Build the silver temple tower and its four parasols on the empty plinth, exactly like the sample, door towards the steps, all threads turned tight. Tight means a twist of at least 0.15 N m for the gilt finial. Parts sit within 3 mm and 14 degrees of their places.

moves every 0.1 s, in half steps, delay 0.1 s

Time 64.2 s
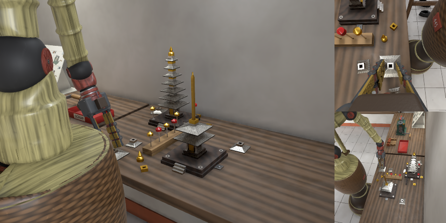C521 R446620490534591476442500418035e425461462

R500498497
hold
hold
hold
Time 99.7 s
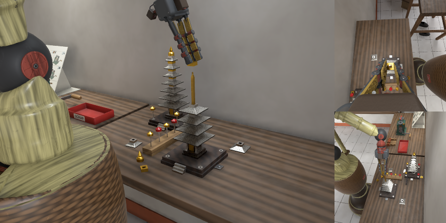C521 R515544478533591476441501419021e441428419

R500536500
R501532498
R500528497
R498528496
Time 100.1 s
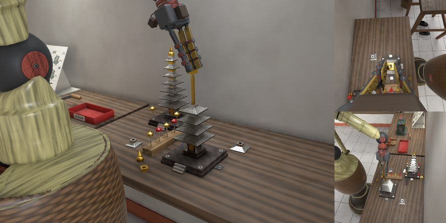C521 R515551478533591475440500420021e443430422

R500544497
R500566497
R501578498
R500574497
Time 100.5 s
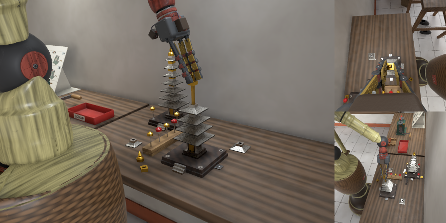C521 R515561478533591475440500420021e446433426

R498554499
R498532499503500500511
R500514497
hold
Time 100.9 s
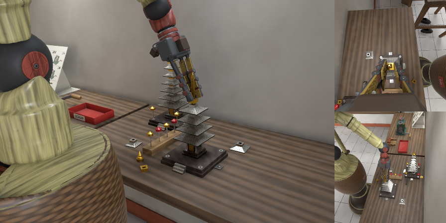C521 R515574478533591475440500420021e450437432

hold
hold
hold
hold
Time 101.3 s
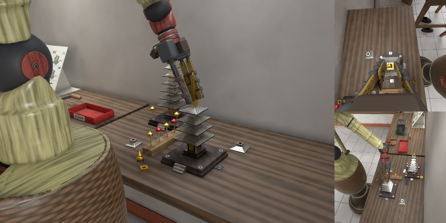C521 R515575478533591476440501420032e450438432

R501498498
hold
hold
hold
R484488507
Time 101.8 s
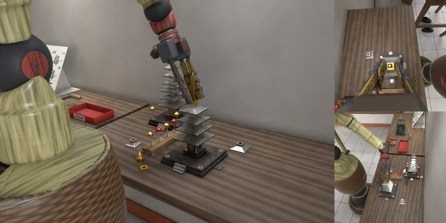C521 R515575478533591476440501420032e450438432

R468480520
R457472530
R462474534500500500503
R496480530
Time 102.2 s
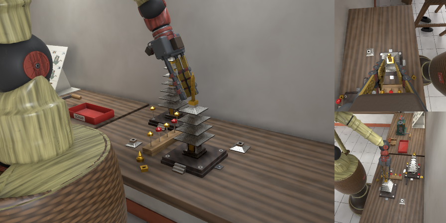C521 R510572482533591476440501420032e447437432

R538488523499498502500
R579496521500496503500
R600502523502496501500
R608512523500496500500
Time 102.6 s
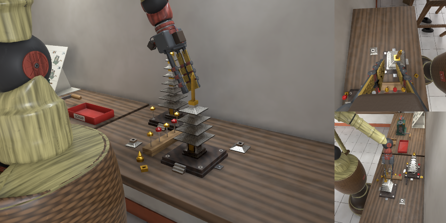C521 R515569488533591476441500419035e451438436

R605524524500496500500
R596544522501494498500
R586562518
R571580514
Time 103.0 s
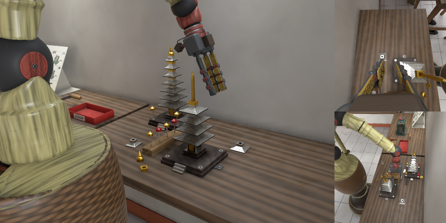C521 R537575494532592477443499418035e464445445

R561590511501496498500
R547594505
R538594500
R525590495
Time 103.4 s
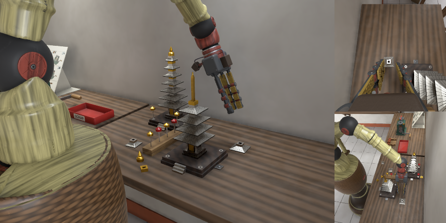C521 R550593497532592477445499417035e476459453

R518582491
R512562492
R506542492
R501520496
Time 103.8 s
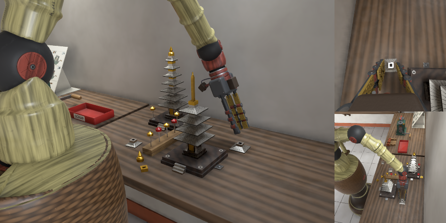C521 R555612496533592477445499417035e484471458

hold
R498498499
R498498499
hold
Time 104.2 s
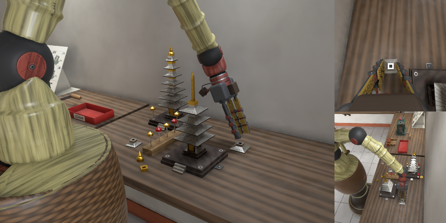C521 R555614495533592478445500417035e484472458

hold
R497496500
hold
hold
hold
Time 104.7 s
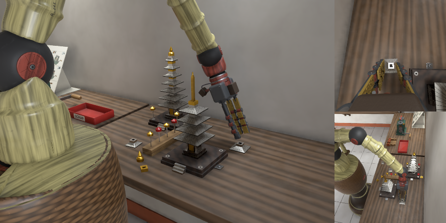C521 R555614496533592478445500416035e484472458

R500514497
R499528494500500497500
R498534493
R498526496500500500465
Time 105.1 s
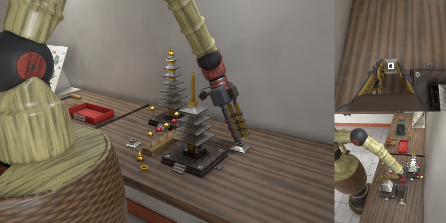C521 R555619495534591478445500416035e485475460

R500514497500500500500
R500504497
R498498499
hold
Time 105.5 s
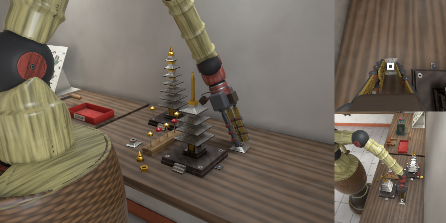C521 R555621495534591477445500416028e485477460

hold
hold
hold
hold
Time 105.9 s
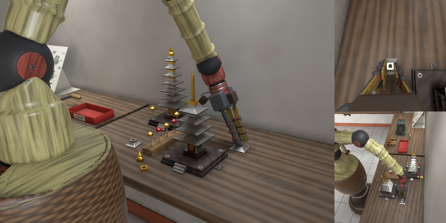C521 R555621495534591477445500416019e485477460

R500478497
R497456497
R493426496
R485408493
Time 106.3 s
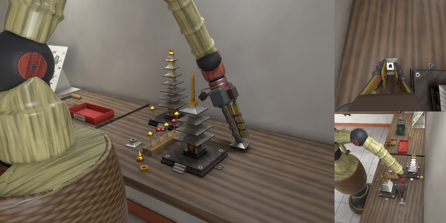C521 R555616495534591478445500416019e484474459

R480396489
R475396487499502502500
R472396487499504502500
R472394487
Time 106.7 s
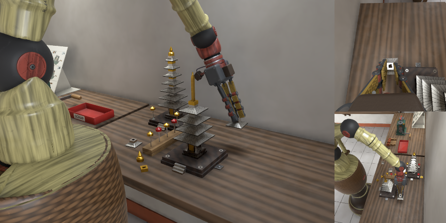C521 R550592493534591478445501417019e475457450

R473394486
R473394486499502502500
R472392487
R472394487499504502500
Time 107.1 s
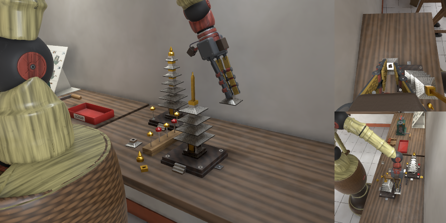C521 R545574490534591478444501417019e468447444

R472394487
R473394486
R466396482498502499500
R455404479
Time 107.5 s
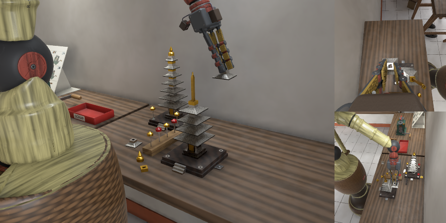C521 R539552488534591477443501418019e458437435

R438418472500504500500
R424434466499504502500
R421460464
R426478468
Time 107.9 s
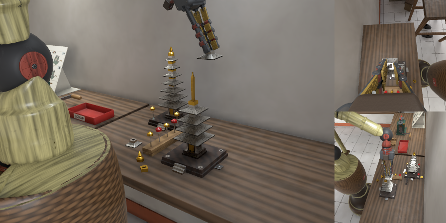C521 R524536482535591477442502419019e443428421

R442492473
R461498481
R480500489
R494500495
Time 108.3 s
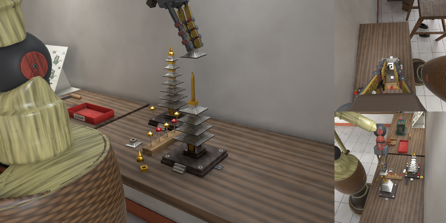C521 R515535478534591476441501419019e439427416

hold
hold
hold
hold
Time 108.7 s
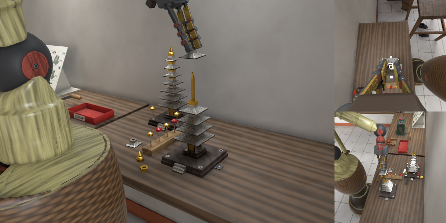C521 R515536478534591476441500419019e439427416

R501496496
R499496494
hold
R501498496
hold
